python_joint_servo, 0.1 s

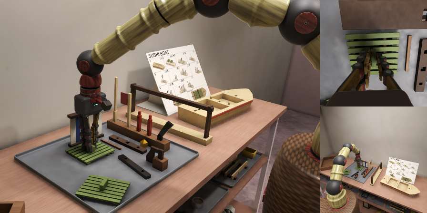R joints -11 49 20 60 -1 51 23, 765 148 41, 0 -1 -100, -19 -98 1, 14. Torso joints 249. Camera 133 919 562, 42 -84 -35, -88 -47 8
arm.servo_j([-0.200, 0.859, 0.343, 1.041, -0.009, 0.890, 0.396])
arm.gripper.move(0.014)
torso.move(0.249)

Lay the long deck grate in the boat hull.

arm.gripper.move(0.000)
